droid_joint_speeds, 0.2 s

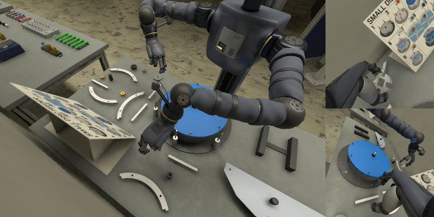R joints 88 60 -76 118 106 -67 -18, 440 -150 172, 0 0 -100, 26 97 0, 58, tips 15 10 124, 24 83 125, 6 83 125, -10 40 66, -21 39 60. L joints 86 30 -79 78 56 -74 52, 696 151 133, 0 0 -100, -100 -6 0, 53, tips 15 -14 124, 24 -82 126, 6 -81 125, -10 -43 55, -22 -42 51. Torso joints 603. Base. Camera 812 346 641, -38 -47 -80, -79 61 1

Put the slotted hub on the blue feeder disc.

[0.00, 0.00, 0.00, 0.00, 0.00, 0.00, 0.00, 0.40, 0.000, 0.000, 0.000, 0.000, 0.000, 0.000, 0.000, 0.000, 0.000, 0.000, 0.000, 0.000, 0.000, 0.000, 0.000, 0.16, 0.33, 0.11, 0.75, 0.23, -0.25, -0.03, 0.60, 0.000, 0.000, 0.000, 0.000, 0.000, 0.000, 0.000, 0.000, 0.000, 0.000, 0.000, 0.000, 0.000, 0.000, 0.000, 0.000, 0.000, 0.000, 0.00]
